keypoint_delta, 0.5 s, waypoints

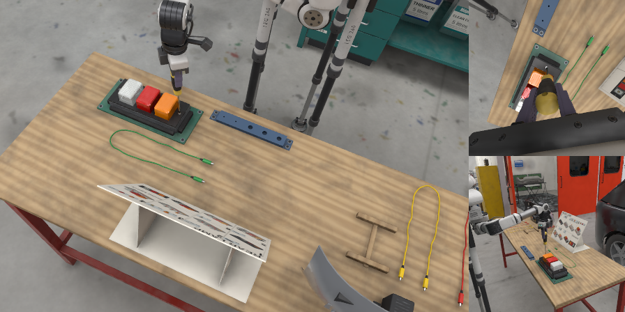R -95 882 783, 0 100 0, 29 0 -96, 31. Base. Camera 1106, 7 86 51, 100 -8 0

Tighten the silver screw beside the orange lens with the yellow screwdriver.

R500505499530500492472500512 B500500500
